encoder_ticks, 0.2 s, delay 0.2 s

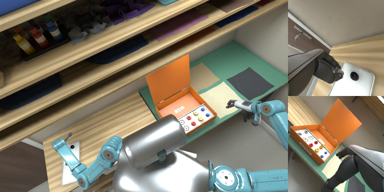R joints 90 77 -76 106 105 -63 -24, 471 -327 262, 0 0 -100, 63 78 0, 96, tips 15 -12 123, 21 106 124, 4 106 125. L joints -33 28 78 91 27 -71 31, 33 764 76, -1 0 -100, 3 -100 0, 12, tips 15 -32 124, 22 -58 126, 4 -60 126. Torso joints 307. Base. Camera -56 -77 1178, 48 29 -83, 29 -94 -16
3071,2920,1188,3253,3244,1327,1770,96,15,-12,123,21,106,124,4,106,125,1678,2365,2932,3086,2354,1238,2406,12,15,-32,124,22,-58,126,4,-60,126,307,0,0,2048

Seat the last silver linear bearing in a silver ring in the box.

3071,2920,1188,3253,3245,1327,1770,96,15,-12,123,21,106,124,4,106,125,1698,2327,2864,3286,2328,1129,2464,0,18,-53,117,20,-44,120,4,-53,123,307,0,0,2048
